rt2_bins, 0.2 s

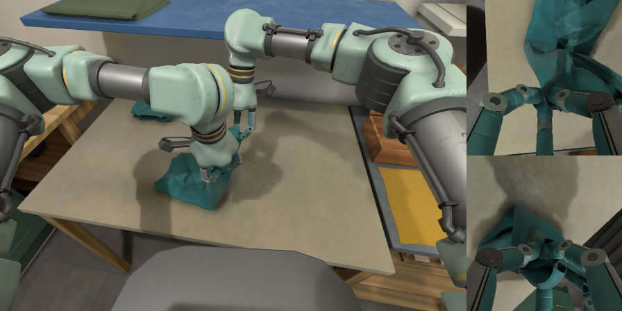R 533 19 185, -20 6 -98, -98 0 20, 6, tips 0 -12 144, 9 4 144, -10 5 145. L 414 51 186, 19 -5 -98, 82 56 13, 3, tips 0 11 144, 8 -4 143, -7 -3 143. Base. Head 3 49. Camera 105 5 593, 66 3 -75, 5 -100 0

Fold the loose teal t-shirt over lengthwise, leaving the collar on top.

0 129 131 128 127 128 128 255 128 128 128 128 128 128 128 128 128 129 131 128 128 128 128 233 128 128 128 128 128 128 128 128 128 128 128 128 128 128
